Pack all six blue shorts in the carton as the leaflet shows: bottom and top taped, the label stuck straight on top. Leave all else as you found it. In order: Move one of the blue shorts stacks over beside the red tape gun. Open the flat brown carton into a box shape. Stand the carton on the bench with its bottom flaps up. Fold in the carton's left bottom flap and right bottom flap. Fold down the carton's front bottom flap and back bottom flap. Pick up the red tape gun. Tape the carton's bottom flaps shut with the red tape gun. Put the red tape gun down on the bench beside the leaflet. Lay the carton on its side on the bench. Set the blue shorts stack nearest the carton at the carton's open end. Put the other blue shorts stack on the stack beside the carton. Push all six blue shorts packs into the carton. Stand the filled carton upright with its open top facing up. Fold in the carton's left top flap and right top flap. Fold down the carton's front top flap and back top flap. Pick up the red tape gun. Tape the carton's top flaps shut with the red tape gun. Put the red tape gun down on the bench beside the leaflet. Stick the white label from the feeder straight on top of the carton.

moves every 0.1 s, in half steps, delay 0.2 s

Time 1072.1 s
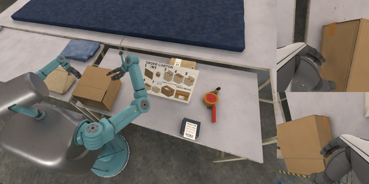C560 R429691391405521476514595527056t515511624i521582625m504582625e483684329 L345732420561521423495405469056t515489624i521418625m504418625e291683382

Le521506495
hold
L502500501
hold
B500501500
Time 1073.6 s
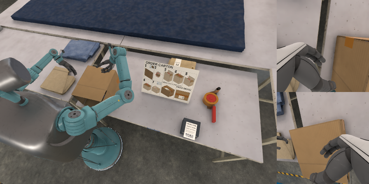C560 R408688408405521476515595527056t515511624i521582625m504582625e459680343 L325729436560521423494405470056t515489624i521418625m504418625e276683396

hold
hold
hold
hold
hold
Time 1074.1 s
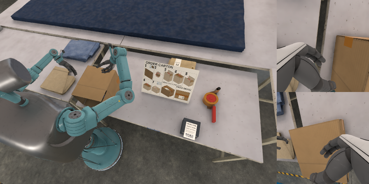C560 R410688407405521477514595527056t515511624i521582625m504582625e460680343 L326729436560521423494405469056t515489624i521418625m504418625e276683396

hold
R505500498 L490488502501500498500
R517500493505500498500e518492487 L482476504504502496500
R531508484513500496500e535494466 L477464502511508488500
R542516479524500492500e541504449 L478458495518512478500
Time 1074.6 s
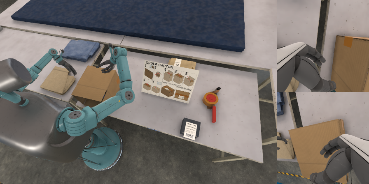C560 R411688406405522477515595528056t515511624i521582625m504582625e461680342 L325727436560521423493405468056t515489624i521418625m504418625e275683396

R547528474532498489500 L487466487526512471500
R546536472539498489500 L498476481531512466500
R540544471542500488500 L513488475533512465500
R536548473543500486500e520534416 L522496471536510464500
R531552473543498486500 L526502466539506464500
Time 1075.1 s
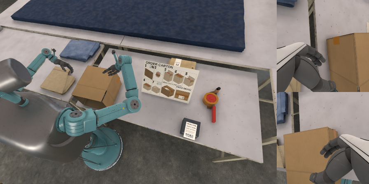C560 R421695400408535484522583552056t515511624i521582625m504582625e469682329 L322719433557524422468419451056t515489624i521418625m504418625e265684391

R526556475545498487500 L528506467539500464500
R523558476546500485500 L528508467540496466500
R521560477546500485500 L525510468541492472500
R518562478546500485500 L520512470542488474500
R514564478546498485500 L516516472543484477500
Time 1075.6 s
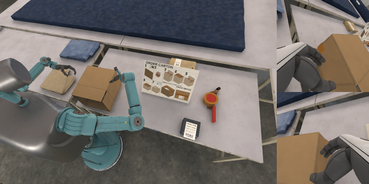C560 R429710394414551501531551581056t515511624i521582625m504582625e473690305 L330721425565533431447455428056t515489624i521418625m504418625e255693377

R510566480545498487500 L514520476543480481500
R507566481545500487500 L512524477543478486500
R502566483543500486500 L508530479540476491500
R496564487540500487500 L508536479538474495500
R492562489538500488500 L511544479536474500500e508530426
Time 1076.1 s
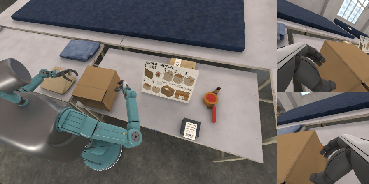C560 R433728390421557523534509594056t515511624i521582625m504582625e469696285 L334726419580544459456497410056t515489624i521418625m504418625e249701357

R488560492535500489500 L514552478532476503500e520532429
R482554495530500490500 L521562477528480503500e538538434
R479548498525500490500 L530564477523482503500
R479534501515498492500 L529554483514488503500
R486518502506498496500 L522536489505494503500
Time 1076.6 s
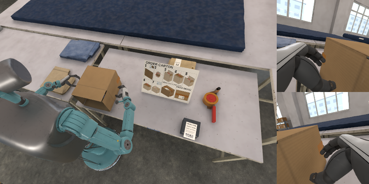C560 R429743388426554540533477591056t515511624i521582625m504582625e454709277 L338740414585552492476525406056t515489624i521418625m504418625e253710337

R494506504 L512518495
hold
hold
L500500500
hold
hold
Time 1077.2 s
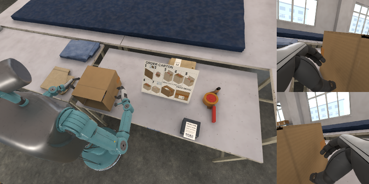C560 R427747388427554543532472590056t515511624i521582625m504582625e446714277 L342747413585553498480529406056t515489624i521418625m504418625e260715331

R501498498
L501500498
R503500499
hold
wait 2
R492500503 L507500499
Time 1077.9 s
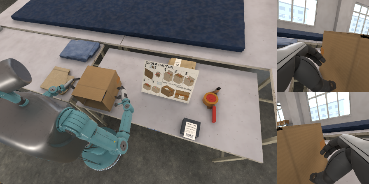C560 R427747388427554543532472590056t515511624i521582625m504582625e446714277 L342747412585553498479529406056t515489624i521418625m504418625e260715331

R485500503 L515500497
R477500506 L523500494
R471500508 L529500492
R471500508 L529500492
R476500508 L526500493
